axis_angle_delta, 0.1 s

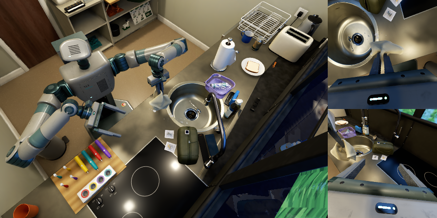R 541 -13 1166, 55 64 -53, 75 -66 0, 128. L 458 312 1075, 20 0 -98, -3 -100 0, 11. Base. Camera 974 -86 2065, -36 31 -88, 59 81 4

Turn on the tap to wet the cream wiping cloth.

right position: -0.1 0.1 0.0; rotation: 0.37 -0.05 -0.93 0.1
left position: 0.0 0.1 0.0; rotation: 0.15 -0.09 0.98 0.3; gripper: 0.6
base: 0.4 4.2 5.6
